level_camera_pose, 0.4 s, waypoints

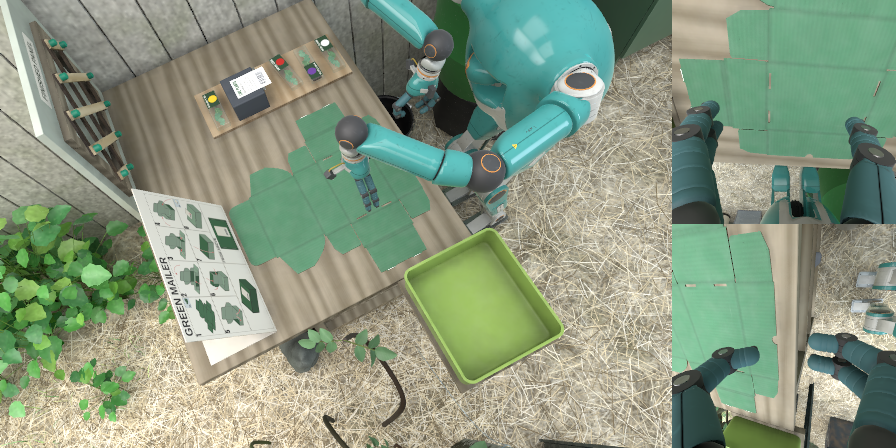R 88 1134 809, -26 96 -12, 84 28 46, 45, tips 0 -32 130, 12 30 130, -12 30 130. L -62 1108 582, 0 100 0, -46 0 89, 126, tips 0 75 145, 12 -74 147, -12 -74 147. Base. Camera 1254, -10 92 39, 99 11 0
R522783452474596488584528546045t500500500i500500500m500500500 L485777396500600500454500589126t500500500i500500500m500500500 B500500500

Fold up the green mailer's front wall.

R521793453474596488584528546045 L484801396500600500454500589126
